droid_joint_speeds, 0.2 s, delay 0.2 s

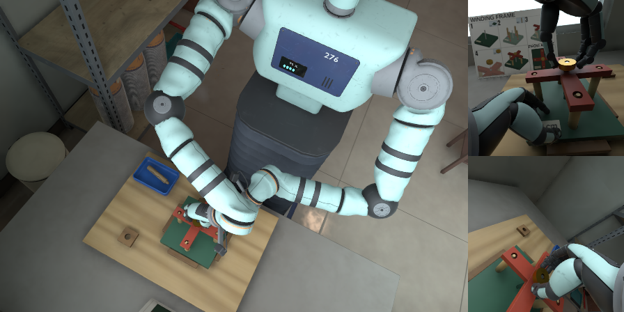R joints 72 19 -83 75 118 -142 -143, 448 -88 143, 0 0 -100, -1 -100 0, 28, tips 13 19 104, 18 60 106, 4 60 105. L joints 35 21 -74 97 17 -75 146, 391 -48 63, 10 -58 -81, -93 -34 13, 18, tips 13 -18 104, 13 -61 105, 5 -37 63. Torso joints 338. Base. Camera 677 43 1041, -45 -14 -88, -46 88 10

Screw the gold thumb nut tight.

[0.10, -0.06, -0.06, -0.19, 0.28, -0.02, 0.28, 0.66, -0.001, -0.005, -0.001, 0.000, 0.025, -0.002, 0.000, 0.000, 0.000, 0.00, 0.00, 0.00, -0.01, 0.00, 0.01, 0.00, 0.75, 0.000, 0.000, 0.000, 0.000, 0.000, 0.000, 0.000, 0.000, 0.000, 0.000, 0.000, 0.000, 0.00]
